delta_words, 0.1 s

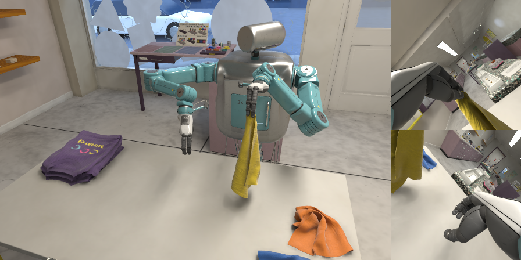R -52 616 976, 0 100 0, -11 0 -99, 41, tips 15 19 124, 21 75 125, 4 75 126. L 172 420 878, -22 75 -62, 25 66 71, 0, tips 15 -40 125, 21 -48 125, 4 -47 126. Base. Camera 1618, -2 48 88, 100 4 0

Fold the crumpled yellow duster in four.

R right 0 open 1t500501500i500500500m500500500 L left 12 up 23 tipnear 2t505463481i497523488m501513492
